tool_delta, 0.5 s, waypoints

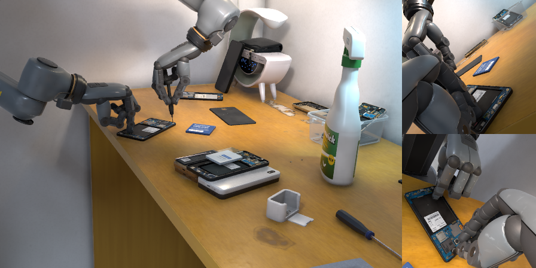R -57 311 1155, 0 100 0, -100 0 4, 0, tips 19 39 122, 24 54 124, 6 55 124, -14 43 56. L -142 361 1089, 43 88 22, -77 48 -41, 0, tips 23 -44 81, 23 -40 120, 6 -44 75, -13 -40 67. Base. Camera 377, 1 32 95, 100 -4 0

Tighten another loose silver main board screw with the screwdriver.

R499500505500500500500t499515494i500493497m500489494r500500500 L498503506499499500500t500500499i500503498m500500501r500500500 B500500500
